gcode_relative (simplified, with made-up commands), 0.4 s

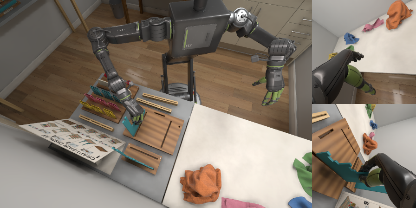R 461 -399 146, 50 -23 -83, 50 87 6, 2, tips 15 36 124, 24 53 126, 7 54 125, -10 42 58, -21 40 53. L 435 249 235, 0 0 -100, -100 0 0, 96, tips 15 12 123, 21 -106 124, 4 -106 125, -13 -107 122, -28 -104 102. Base. Camera 755 -299 876, -47 3 -88, 13 99 -3

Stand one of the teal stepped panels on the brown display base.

T1 G91 G1 X-5.0 Y3.3 Z-2.0 A1.3 B-0.7 C0.0 S0.0
